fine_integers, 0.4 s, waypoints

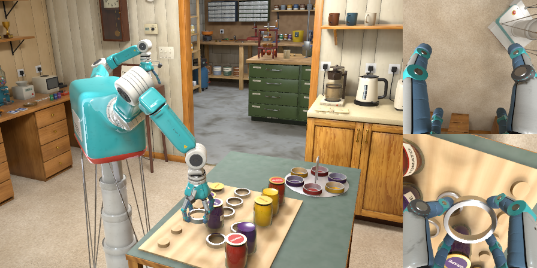R 139 -649 969, 0 0 -100, -13 99 0, 65, tips 0 -39 122, 39 0 123, 0 40 123, -40 0 123. L 344 439 1204, 0 0 -100, 0 -100 0, 126, tips 0 73 123, 73 0 123, 0 -73 123, -73 0 123. Base. Camera -334 -1674 1645, 41 85 -33, 90 -44 -3
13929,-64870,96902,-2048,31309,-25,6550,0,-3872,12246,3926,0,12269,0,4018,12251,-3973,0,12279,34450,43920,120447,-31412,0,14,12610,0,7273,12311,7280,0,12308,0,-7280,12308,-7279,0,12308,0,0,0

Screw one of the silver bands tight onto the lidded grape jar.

21088,-59048,98288,-10935,29409,75,5069,0,-1002,11198,12,0,10527,0,19,10560,94,0,10491,34495,43904,120439,-31417,-1,11,12610,0,7273,12311,7281,0,12308,0,-7281,12308,-7279,0,12308,-3,-1,3
